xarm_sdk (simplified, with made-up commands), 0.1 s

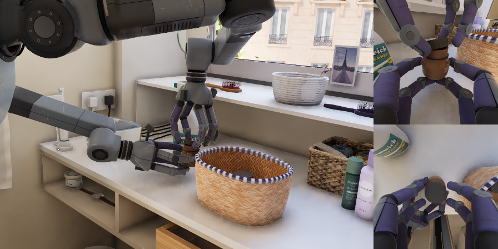R 484 -507 974, -4 2 -100, -70 -72 1, 51, tips 22 -35 176, 22 35 176, -22 35 176, -22 -35 176. L 480 -496 903, 15 -97 -21, -99 -16 0, 53, tips 22 35 176, 22 -37 176, -22 -8 168, -22 7 169. Camera -684 -468 1313, 97 -2 -24, -1 -100 4
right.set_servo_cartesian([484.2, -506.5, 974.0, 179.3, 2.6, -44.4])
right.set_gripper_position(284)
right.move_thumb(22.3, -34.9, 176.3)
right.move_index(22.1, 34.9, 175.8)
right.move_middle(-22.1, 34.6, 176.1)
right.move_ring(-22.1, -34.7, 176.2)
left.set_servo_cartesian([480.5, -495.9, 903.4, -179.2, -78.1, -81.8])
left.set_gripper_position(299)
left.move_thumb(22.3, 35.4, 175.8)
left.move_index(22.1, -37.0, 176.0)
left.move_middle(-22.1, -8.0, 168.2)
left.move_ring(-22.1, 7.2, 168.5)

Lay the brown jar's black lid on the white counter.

right.set_servo_cartesian([487.2, -507.1, 972.6, 178.3, 6.2, -44.2])
right.set_gripper_position(283)
right.move_thumb(22.4, -34.7, 176.2)
right.move_index(22.1, 35.0, 175.9)
right.move_middle(-22.1, 34.6, 176.3)
right.move_ring(-22.1, -34.6, 176.3)
left.set_servo_cartesian([480.9, -496.3, 903.2, -179.4, -78.1, -81.7])
left.set_gripper_position(213)
left.move_thumb(22.1, 9.1, 167.0)
left.move_index(22.6, 0.5, 163.2)
left.move_middle(-22.1, -2.2, 165.7)
left.move_ring(-22.1, 1.9, 165.9)
